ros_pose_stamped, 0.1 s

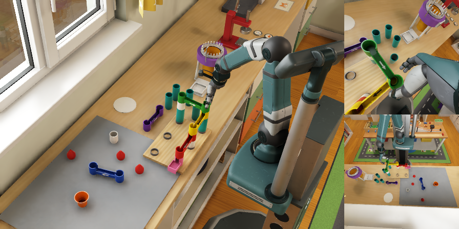R 415 -127 178, -5 50 -87, 36 -80 -48, 68, tips 15 5 124, 21 87 126, 4 88 125. Base. Camera -255 1246 1573, 38 -61 -70, -82 -57 5
pose: {position: {x: 0.4154, y: -0.1274, z: 0.1779}, orientation: {x: -0.948, y: -0.185, z: -0.023, w: 0.259}}
gripper: {position: 0.0679}
thumb: {thumb_x: 0.0147, thumb_y: 0.0046, thumb_z: 0.1243}
index: {index_x: 0.0212, index_y: 0.0872, index_z: 0.1256}
middle: {middle_x: 0.0041, middle_y: 0.0877, middle_z: 0.1251}
base: {forward: 0.0000, left: 0.0000, turn_left: 0.000}

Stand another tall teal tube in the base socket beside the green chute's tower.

pose: {position: {x: 0.4155, y: -0.1259, z: 0.1784}, orientation: {x: -0.947, y: -0.187, z: -0.022, w: 0.259}}
gripper: {position: 0.0664}
thumb: {thumb_x: 0.0147, thumb_y: 0.0066, thumb_z: 0.1244}
index: {index_x: 0.0211, index_y: 0.0875, index_z: 0.1250}
middle: {middle_x: 0.0042, middle_y: 0.0881, middle_z: 0.1253}
